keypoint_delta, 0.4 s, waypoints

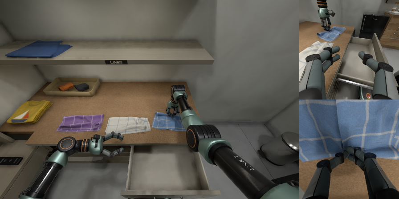R 163 672 510, -1 100 0, -100 -1 5, 0, tips 0 -10 145, 12 2 147, -12 4 146. L -153 589 255, 93 31 19, 20 0 -98, 46, tips 0 32 145, 12 -31 147, -12 -31 147. Base. Head 0 45. Camera 1490, 0 71 70, 100 0 0

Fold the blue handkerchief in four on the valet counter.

R501499500499500500499500500t500525486i500480489m500482490 L500500500500500496499500504t500500500i500500500m500500500 B500500500 E500500
